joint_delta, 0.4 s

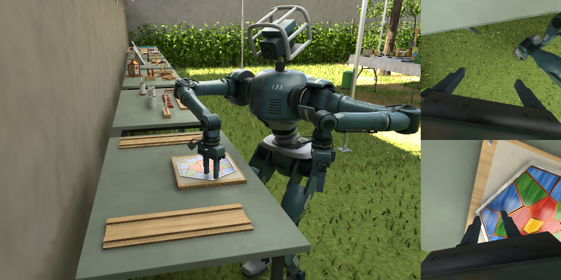R joints 96 10 -106 87 -84 75 76, 451 9 838, 0 0 -100, -1 -100 0, 45. L joints 117 94 -114 129 -90 93 -17, 308 384 893, 1 0 -100, -79 -61 0, 110. Torso joints 320. Base. Camera 1252 883 1400, -63 -70 -34, -74 68 -1

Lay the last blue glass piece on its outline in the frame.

R546576520565527534501550 B500500500
